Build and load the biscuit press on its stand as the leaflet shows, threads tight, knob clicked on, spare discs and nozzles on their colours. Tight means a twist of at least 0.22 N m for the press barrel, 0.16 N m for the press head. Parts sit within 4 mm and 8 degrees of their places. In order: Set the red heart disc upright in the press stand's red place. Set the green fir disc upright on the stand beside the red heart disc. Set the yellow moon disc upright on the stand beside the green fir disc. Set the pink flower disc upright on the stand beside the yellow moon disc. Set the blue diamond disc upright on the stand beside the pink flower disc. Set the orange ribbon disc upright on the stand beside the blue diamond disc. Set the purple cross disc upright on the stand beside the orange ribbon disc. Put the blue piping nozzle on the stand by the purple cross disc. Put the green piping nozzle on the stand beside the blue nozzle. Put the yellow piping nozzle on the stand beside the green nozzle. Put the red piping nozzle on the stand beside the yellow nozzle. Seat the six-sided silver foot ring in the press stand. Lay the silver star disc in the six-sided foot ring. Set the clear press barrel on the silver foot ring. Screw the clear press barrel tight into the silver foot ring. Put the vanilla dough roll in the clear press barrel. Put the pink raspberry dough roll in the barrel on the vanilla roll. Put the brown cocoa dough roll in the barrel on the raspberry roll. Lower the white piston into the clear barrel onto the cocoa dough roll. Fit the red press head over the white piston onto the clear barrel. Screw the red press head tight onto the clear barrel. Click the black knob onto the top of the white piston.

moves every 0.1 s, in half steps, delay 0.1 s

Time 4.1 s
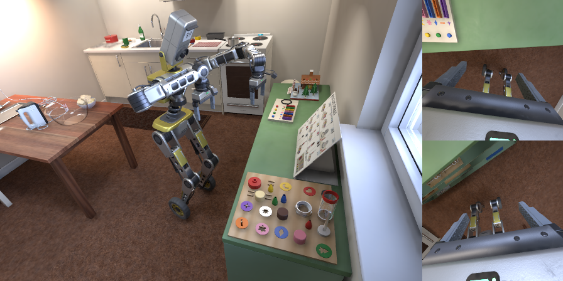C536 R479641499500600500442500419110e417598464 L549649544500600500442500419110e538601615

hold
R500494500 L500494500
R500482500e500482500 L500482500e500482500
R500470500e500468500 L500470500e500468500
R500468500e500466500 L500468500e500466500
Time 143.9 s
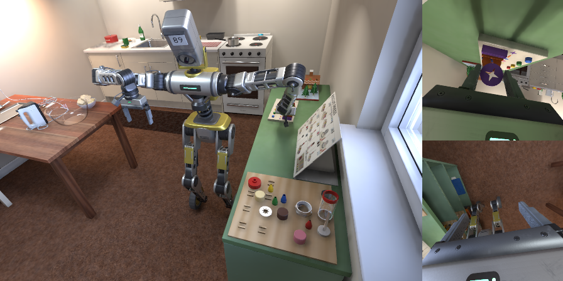C536 R402634482500600500406500533110e350593531 L600690570532557576408500539050e578598490

L501526498
L500524500
L500522500
L500516500
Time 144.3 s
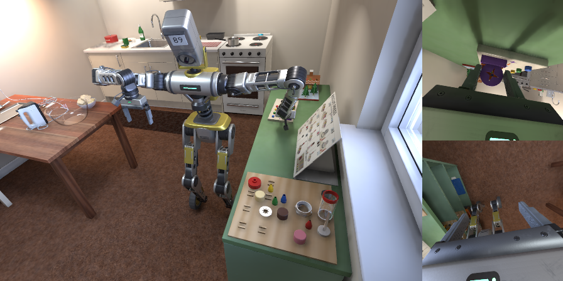C536 R402634482500600500406500533110e350593531 L601696570532557575408500539050e581602492

L500508500
hold
hold
L500500500500500500510
hold
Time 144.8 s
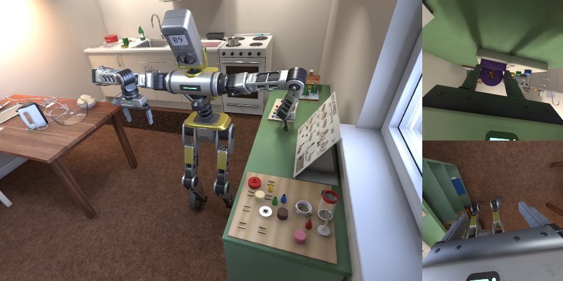C536 R402634482500600500406500533110e350593531 L601697570532557575408500539050e582603493

hold
hold
hold
L500492500
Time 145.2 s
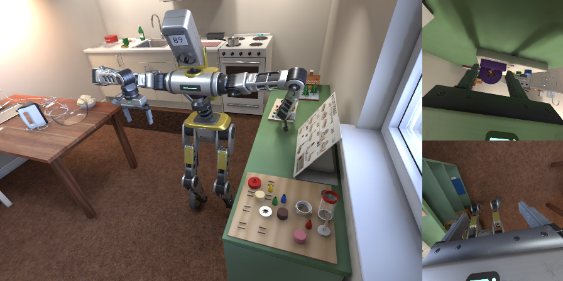C536 R402634482500600500406500533110e350593531 L601698570532557575408500539060e582603493

L500480500
L500460500
L499446498501498498497
L496446491496494493500
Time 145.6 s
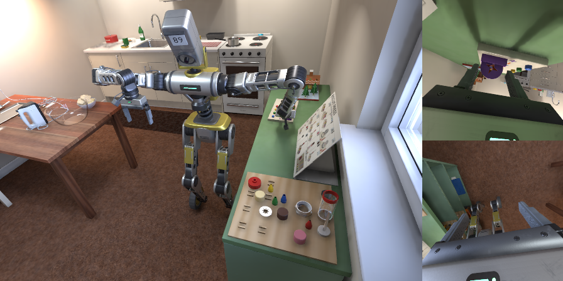C536 R402634482500600500406500533110e350593531 L601693570532557575408500539060e580600491

L492458485492492485500
L488478478489488480497
L486492471486484475500
L485500466483482472497
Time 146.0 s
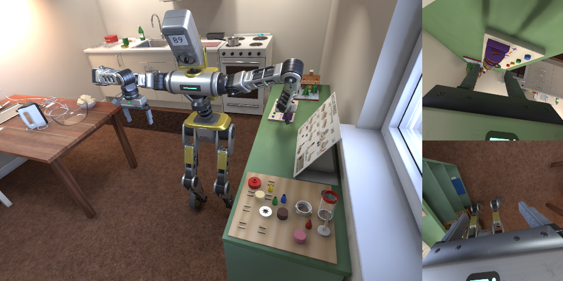C536 R402634482500600500406500533110e350593531 L599684567534558574406511534054e575591488

L484502468484482470500
L484502468484482470497
L482502468485482473500
L483502466483482474497
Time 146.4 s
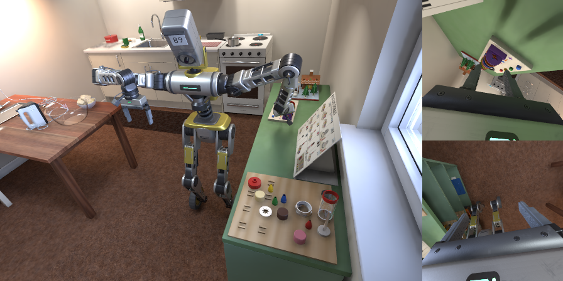C536 R402634482500600500406500533110e350593531 L596684559536560572408534518048e573586489

L485502466483482474500
L484502468483480474497
L482502468483480474500
L483502466483480474497
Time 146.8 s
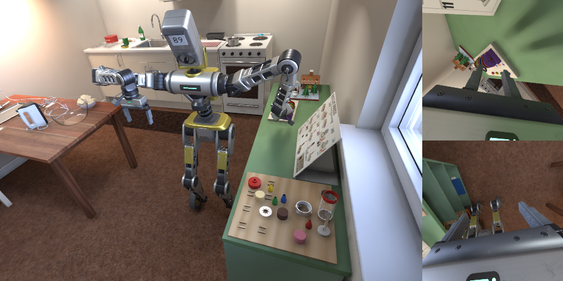C536 R402634482500600500406500533110e350593531 L592685552538561569415553500042e572583490

L485502466483480474500
L484502468481480474500
L482502468481480474500
L482500468482480476500
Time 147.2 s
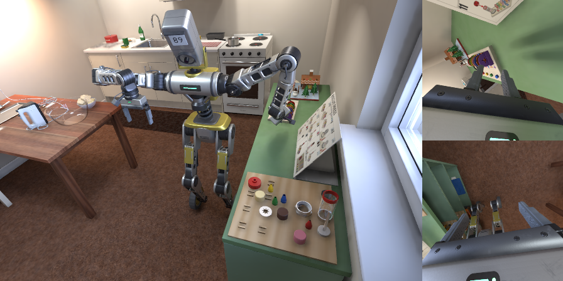C536 R402634482500600500406500533110e350593531 L588685545541563567429567480039e571580492

L482500468482480476500
L483502466479480477500
L485504466479478477500
L484502468481478478500
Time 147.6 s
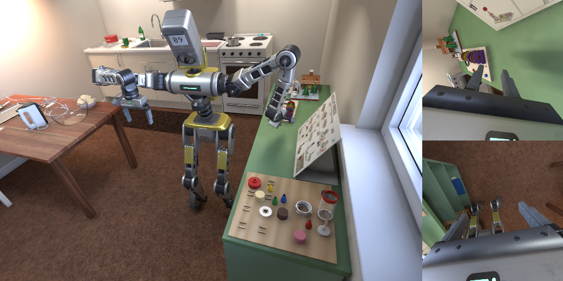C536 R402634482500600500406500533110e350593531 L584685538542565564447574460039e571579494

L482502468481478478500
L482502468479478477500
L483502466479478477500
L483502466481480478500
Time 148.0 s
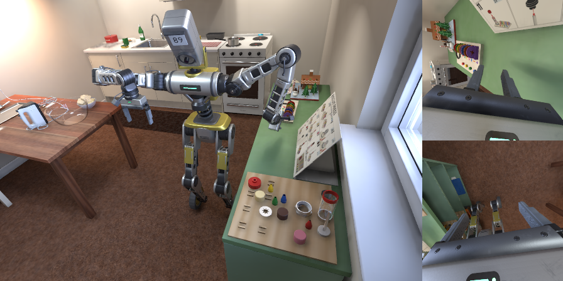C536 R402634482500600500406500533110e350593531 L581685531543567561468574441039e572578496

L484502468481478480500
L484502468479476479500
L482502468479476479500
L480502467480478482500
